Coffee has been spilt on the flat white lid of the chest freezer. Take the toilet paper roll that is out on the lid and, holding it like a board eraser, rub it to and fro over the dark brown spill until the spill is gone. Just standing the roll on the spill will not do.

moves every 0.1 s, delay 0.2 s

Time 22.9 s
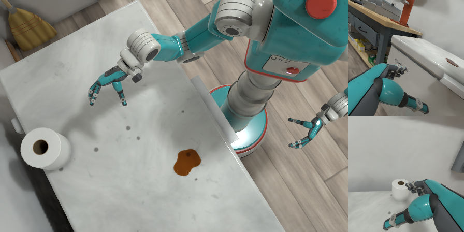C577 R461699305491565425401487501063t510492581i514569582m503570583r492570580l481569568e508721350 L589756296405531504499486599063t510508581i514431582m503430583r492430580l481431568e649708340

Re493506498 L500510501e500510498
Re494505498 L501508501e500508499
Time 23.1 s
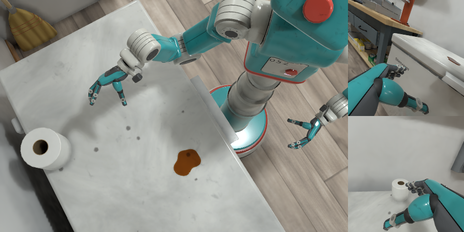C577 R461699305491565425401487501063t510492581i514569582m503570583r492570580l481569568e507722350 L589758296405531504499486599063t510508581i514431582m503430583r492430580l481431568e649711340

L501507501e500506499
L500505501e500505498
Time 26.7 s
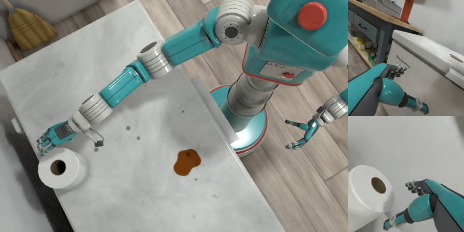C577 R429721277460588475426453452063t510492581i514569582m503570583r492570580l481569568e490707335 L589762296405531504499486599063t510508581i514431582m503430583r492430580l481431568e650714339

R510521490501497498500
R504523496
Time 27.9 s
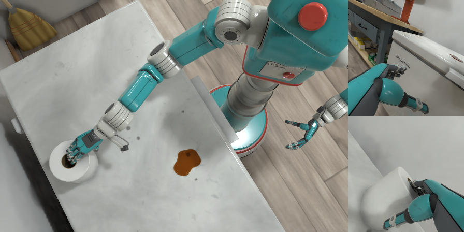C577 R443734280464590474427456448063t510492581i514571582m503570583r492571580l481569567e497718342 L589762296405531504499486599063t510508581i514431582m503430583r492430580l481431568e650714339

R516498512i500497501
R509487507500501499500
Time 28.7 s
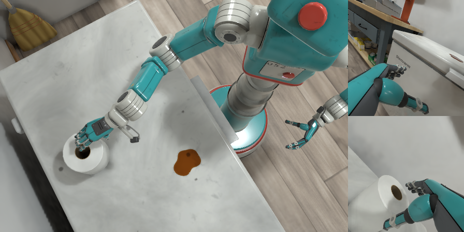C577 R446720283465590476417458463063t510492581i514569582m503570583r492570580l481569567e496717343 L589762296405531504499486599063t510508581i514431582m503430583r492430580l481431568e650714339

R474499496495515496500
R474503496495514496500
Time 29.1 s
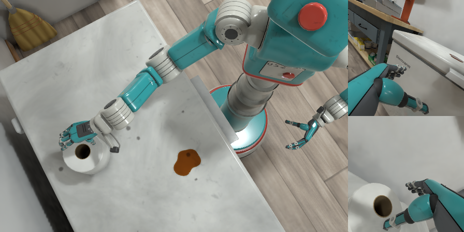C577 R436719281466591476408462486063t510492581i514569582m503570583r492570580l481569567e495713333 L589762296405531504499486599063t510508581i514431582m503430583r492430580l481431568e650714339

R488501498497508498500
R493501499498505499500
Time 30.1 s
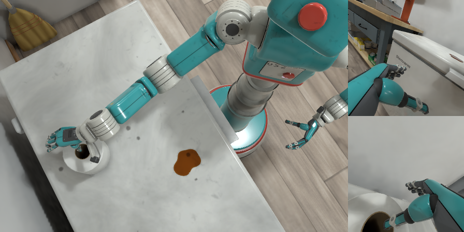C577 R428727279467591477406465498063t510492581i514569582m503570583r492570580l481569567e494708326 L589762296405531504499486599063t510508581i514431582m503430583r492430580l481431568e650714339

R501517499
R500512500
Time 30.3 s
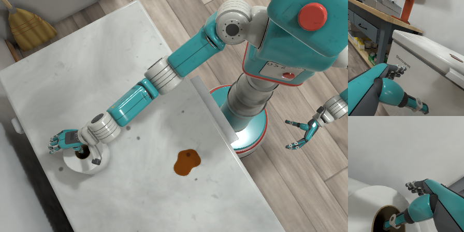C577 R428731278467591477406466498063t510492581i514569582m503570583r492570580l481569567e495709326 L589762296405531504499486599063t510508581i514431582m503430583r492430580l481431568e650714339

R501506500
hold
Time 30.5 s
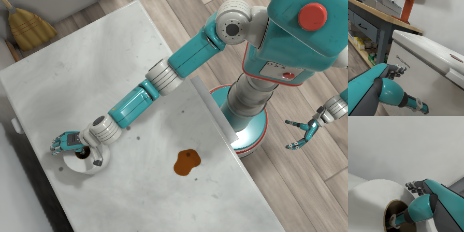C577 R428734278467592477406465498063t510492581i514569582m503570583r492570580l481569567e495709325 L589762296405531504499486599063t510508581i514431582m503430583r492430580l481431568e650714339

hold
hold
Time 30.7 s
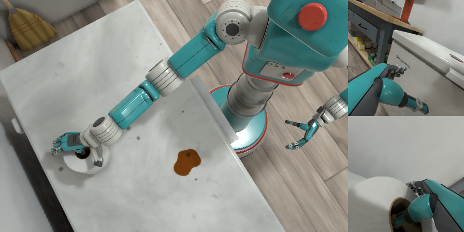C577 R428734278467591477406465498063t510492581i514569582m503570583r492570580l481569567e495709325 L589762296405531504499486599063t510508581i514431582m503430583r492430580l481431568e650714339

Rt500514501i500489501m500488500r500488500l500491504
hold
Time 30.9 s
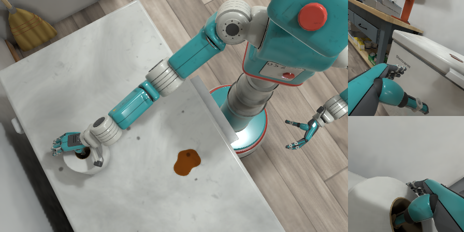C577 R428734278467591477406465498063t510492581i514569582m503570583r492570580l481569567e495709325 L589762296405531504499486599063t510508581i514431582m503430583r492430580l481431568e650714339

Rt500512500i500489500m500489500r500489500l500491504
Rt500495500i500491500m500488500r500488500l500488501
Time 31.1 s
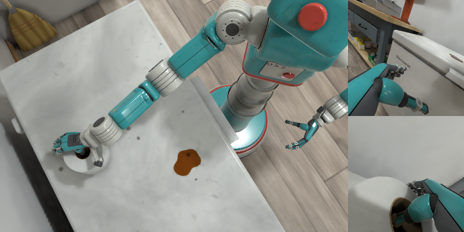C577 R428734278467591477406465498046t510503583i514559583m503560583r492560580l481561571e495709325 L589762296405531504499486599063t510508581i514431582m503430583r492430580l481431568e650714339

Ri500491500m500488500r500488500l500486501
Ri500489500m500488500r500488500
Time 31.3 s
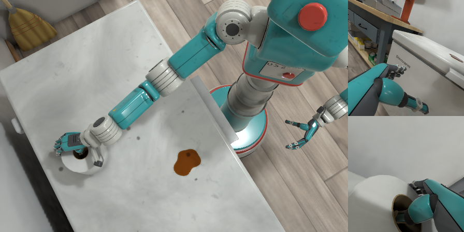C577 R428734278467591477406465498043t510501583i514554583m503553583r492554581l482554573e495709325 L589762296405531504499486599063t510508581i514431582m503430583r492430580l481431568e650714339

Ri500499500
Rt500510501i500498499m500501499r500499500l501500500
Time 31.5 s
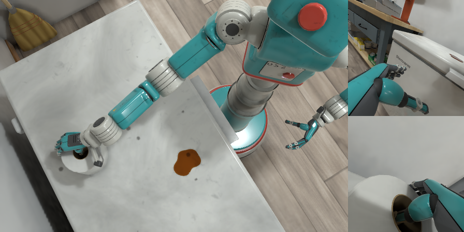C577 R428734278467591477406465498041t510497583i514548583m503546583r492546580l481547572e495709325 L589762296405531504499486599063t510508581i514431582m503430583r492430580l481431568e650714339

Rt501526499i500491497m500497498r500498500l500498500
Rt502538493i500483495m500494497r500499500
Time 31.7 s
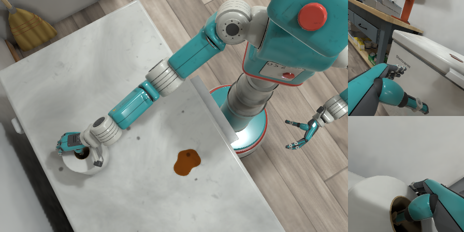C577 R428734278467591477406465498039t510498583i514549583m503546583r492545581l482547572e495709325 L589762296405531504499486599063t510508581i514431582m503430583r492430580l481431568e650714339

Rt503535491i500483495m500491497r500494498
Rt503532491i499483494m500490496r501492497
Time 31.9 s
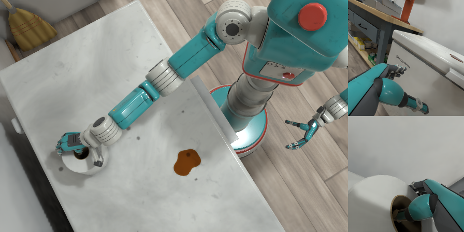C577 R428734278467592477406466498031t510506583i514548582m502547582r492546581l481545572e495709325 L589762296405531504499486599063t510508581i514431582m503430583r492430580l481431568e650714339

Ri499482494
R501498501r501494498
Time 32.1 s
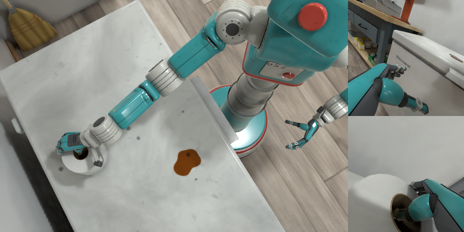C577 R428734278467592477406466498030t510507583i514547582m502546582r492545580l481545572e495709325 L589762296405531504499486599063t510508581i514431582m503430583r492430580l481431568e650714339

R503490501t501530491m501492497
R509478500
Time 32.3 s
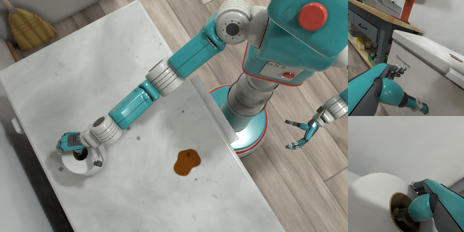C577 R428733278467592477406466498028t511507583i515546582m502545581r492543580l481545572e495709325 L589762296405531504499486599063t510508581i514431582m503430583r492430580l481431568e650714339

R518468499500499500500t502536485i498475491m501483496r500496499l500492500
R527461498500497499500l500490500
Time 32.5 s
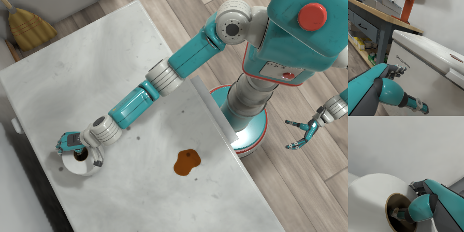C577 R430730278467591477406466498027t510508583i515545582m503544581r492543579l481545572e495710326 L589762296405531504499486599063t510508581i514431582m503430583r492430580l481431568e650714339

R536462497500495498500
R544468496500493497500t503538485i498479491m501487495
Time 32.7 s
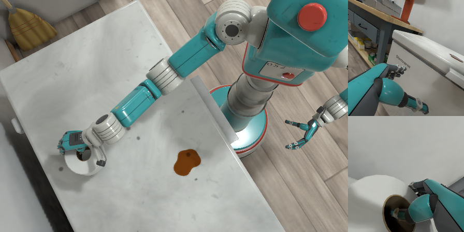C577 R435722277468592477406466496025t510507583i514543583m502542583r492541579l481539573e496711327 L589762296405531504499486599063t510508581i514431582m503430583r492430580l481431568e650714339

R549478495500491497500e507509502
R552488494500491497500e509510502
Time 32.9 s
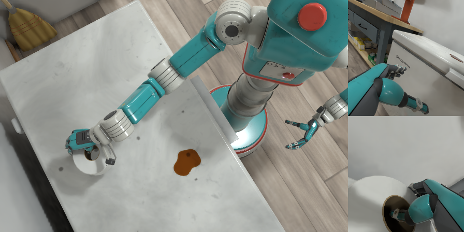C577 R444715276471592475406468492024t510507582i515542583m503541583r492540579l481535573e497713327 L589762296405531504499486599063t510508581i514431582m503430583r492430580l481431568e650714339

R553495494500491497500
R554499493500491496500t506538484i497481491m499487494r500498500
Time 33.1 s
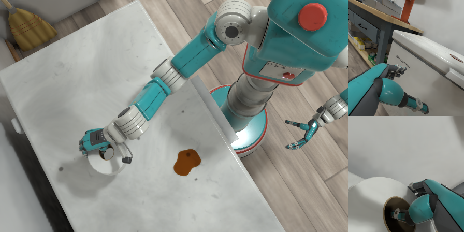C577 R455712275474593473406470486024t508507582i516541583m504541583r492541579l481535573e499715328 L589762296405531504499486599063t510508581i514431582m503430583r492430580l481431568e650714339

R554501493501490496500
R554501493501490497500
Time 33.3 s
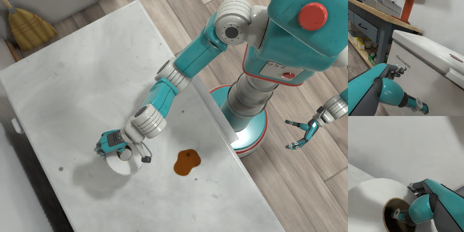C577 R469712273479594471406473478024t508507582i515541583m502541583r492541580l481535573e502718327 L589762296405531504499486599063t510508581i514431582m503430583r492430580l481431568e650714339

R553501494500491497500
R551502494500492496500t505537485i499479490m503487493r500497500
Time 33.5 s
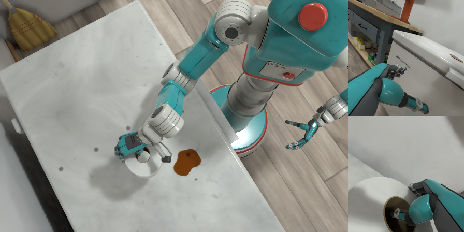C577 R481712271483594471408474471023t510508582i514542583m501540583r492540580l481535572e506720326 L589762296405531504499486599063t510508581i514431582m503430583r492430580l481431568e650714339

R546501495500492497500
R540500495500493498500
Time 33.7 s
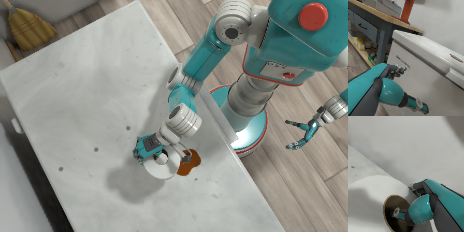C577 R489713270487594470409476467024t510508582i514542583m502541583r492540580l481535572e510722325 L589762296405531504499486599063t510508581i514431582m503430583r492430580l481431568e650714339

R528500497500495498500
R513500499r501497499
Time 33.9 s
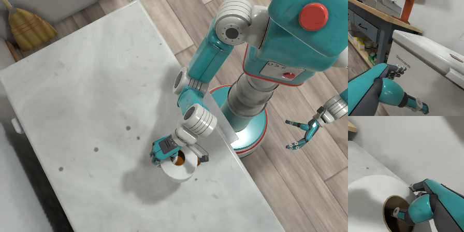C577 R498713269489595469410477462023t511507582i514541583m507540583r491539580l481535572e514723323 L589762296405531504499486599063t510508581i514431582m503430583r492430580l481431568e650714339

hold
hold
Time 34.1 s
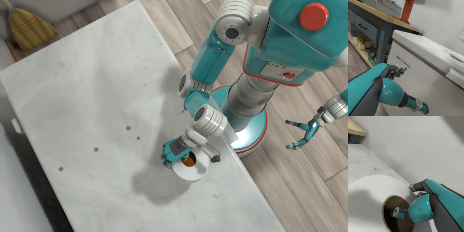C577 R501713269491595469411478460023t511507582i514541583m506540583r492538580l481535572e515723322 L589762296405531504499486599063t510508581i514431582m503430583r492430580l481431568e650714339

hold
hold
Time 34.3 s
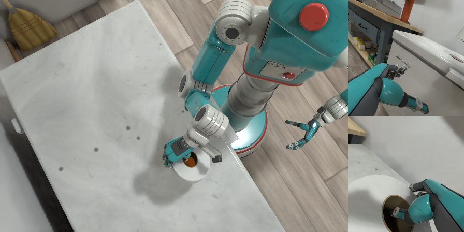C577 R501713269491595469411478460023t512507582i514541583m506540583r492538580l481535572e515723322 L589762296405531504499486599063t510508581i514431582m503430583r492430580l481431568e650714339

Rt502537485m497486493
R498500502
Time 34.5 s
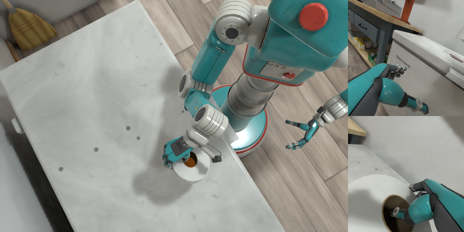C577 R501713269491595469411478460023t512507582i514541583m506540583r492538580l481535572e515723322 L589762296405531504499486599063t510508581i514431582m503430583r492430580l481431568e650714339

hold
hold
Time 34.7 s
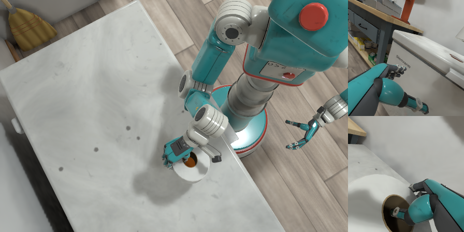C577 R501714269491595469411478460023t512507582i513541583m505540583r492538580l481535572e515724323 L589762296405531504499486599063t510508581i514431582m503430583r492430580l481431568e650714339

hold
R500520506e499508517
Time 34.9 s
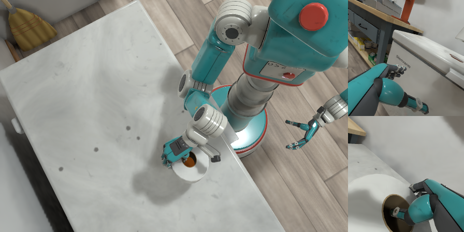C577 R501714269491595469411478460023t512507582i513541583m504540583r492538580l481535572e515724323 L589762296405531504499486599063t510508581i514431582m503430583r492430580l481431568e650714339

R499540510500500499500
R499542509
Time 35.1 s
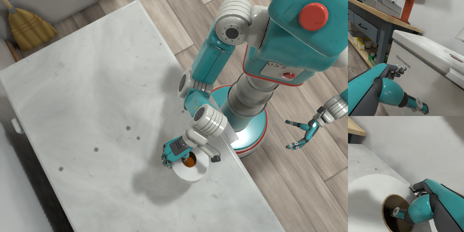C577 R501720270491595469411479460023t512507582i513541583m504540583r492538580l481535572e515725326 L589762296405531504499486599063t510508581i514431582m503430583r492430580l481431568e650714339

R500534504
R500524501t501538484i500480490r500498500
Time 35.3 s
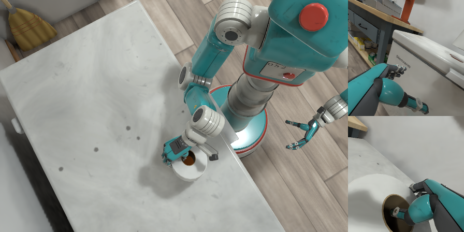C577 R500726271492595469411479460023t512507582i513541583m504540583r492538580l481535572e516728333 L589762296405531504499486599063t510508581i514431582m503430583r492430580l481431568e650714339

R500514501
R500507501500499501500
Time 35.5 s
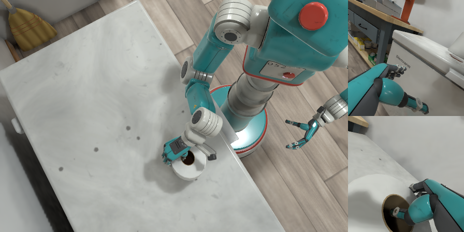C577 R500732271491595469411479460023t511507582i513541583m504540583r492538580l481535572e517730336 L589762296405531504499486599063t510508581i514431582m503430583r492430580l481431568e650714339

R501504501499499503500t502537485m499486492r501496499
R506502499499500504500
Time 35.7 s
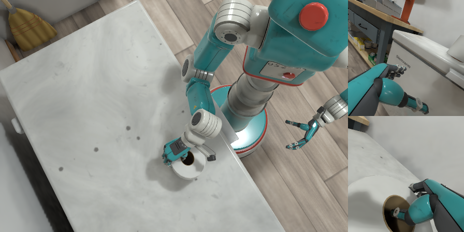C577 R501734271491595469411478459023t510507582i514541583m504540583r492539581l481535572e517730337 L589762296405531504499486599063t510508581i514431582m503430583r492430580l481431568e650714339

R510502497499501504500
R515502495498500504500m502487493
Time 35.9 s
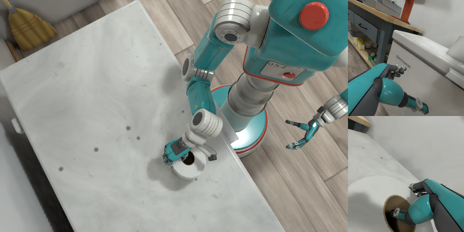C577 R502734271487594468412475460023t510507582i514541583m501540583r492539581l481535572e518730337 L589762296405531504499486599063t510508581i514431582m503430583r492430580l481431568e650714339

R518502495498500504500
R518502495499500505500
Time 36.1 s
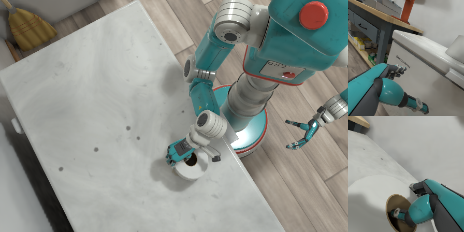C577 R505734270485593467413472460023t510508582i514542583m500540583r492539581l481535572e520731337 L589762296405531504499486599063t510508581i514431582m503430583r492430580l481431568e650714339

R513502496499500505500
R501502501
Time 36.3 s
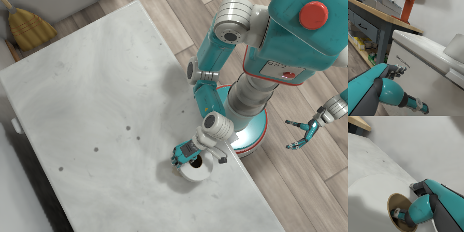C577 R508734269482593466414469460024t510508582i514542583m500540583r492539581l481535572e522731336 L589762296405531504499486599063t510508581i514431582m503430583r492430580l481431568e650714339

R487502506499500502500r500494498
R476502509
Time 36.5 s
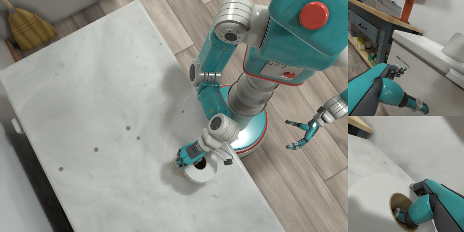C577 R509734269481592466414467460024t510507582i514542583m500540583r492539581l481535573e522731336 L589762296405531504499486599063t510508581i514431582m503430583r492430580l481431568e650714339

R469502511e481497515
R467502512e480495516
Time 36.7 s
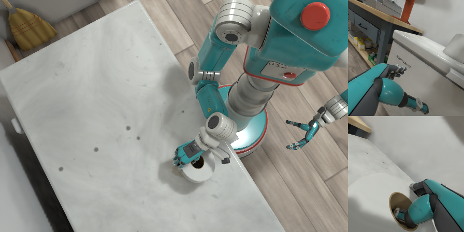C577 R505734270480592466414467460024t510507582i514542583m500540583r491538581l481535572e520731338 L589762296405530504499486599063t510508581i514431582m503430583r492430580l481431568e650714339

R468502512e482495516
R472502511
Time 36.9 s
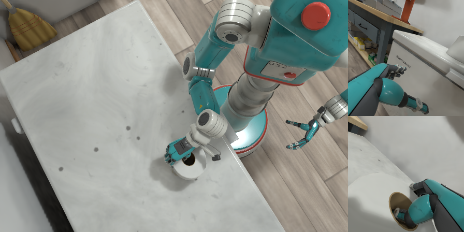C577 R496734273480592466414467461024t510507582i514542583m500540583r491538581l481535572e516730341 L589762296405531504499486599063t510508581i514431582m503430583r492430580l481431568e649714339

R480502509
R496502505
